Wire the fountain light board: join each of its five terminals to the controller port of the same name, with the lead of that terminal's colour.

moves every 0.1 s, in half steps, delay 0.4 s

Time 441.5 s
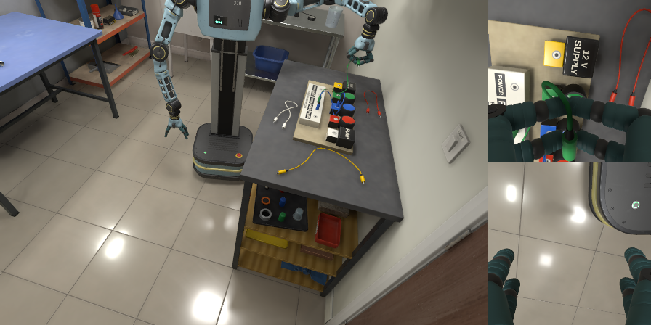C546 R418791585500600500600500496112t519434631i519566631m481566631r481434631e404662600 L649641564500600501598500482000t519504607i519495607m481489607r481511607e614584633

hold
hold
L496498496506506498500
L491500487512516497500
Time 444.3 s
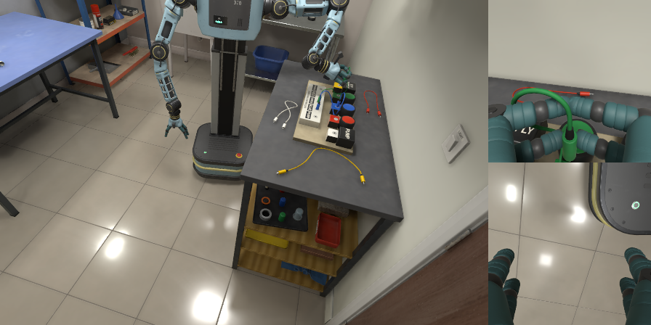C546 R418791585500600500600500496112t519434631i519566631m481566631r481434631e404662600 L643653550596524488488500401000t519504607i519495607m481489607r481511607e619592609

L498502502
hold
hold
hold
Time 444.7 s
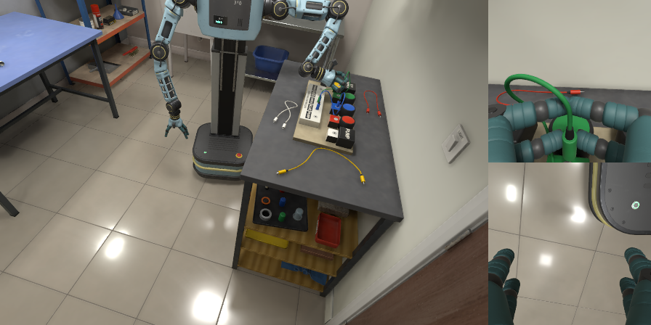C546 R418791585500600500600500496112t519434631i519566631m481566631r481434631e404662600 L642660549596517480479500402000t519504607i519495607m481489607r481511607e620599607

hold
L500498502
hold
hold
L498508504
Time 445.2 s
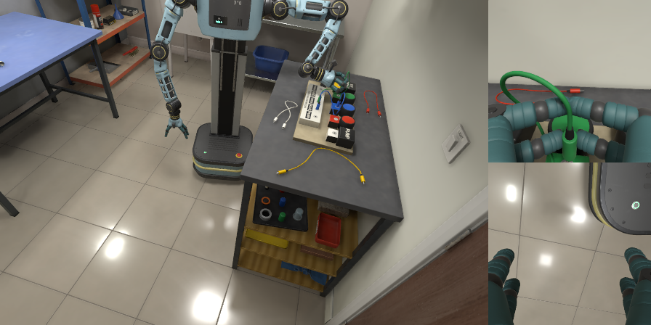C546 R418791585500600500600500496112t519434631i519566631m481566631r481434631e404662600 L642661548596518480479500402000t519504607i519495607m481489607r481511607e620599606

L496516506
L498518506
L500516504
L500512504
L498510502
L498508502
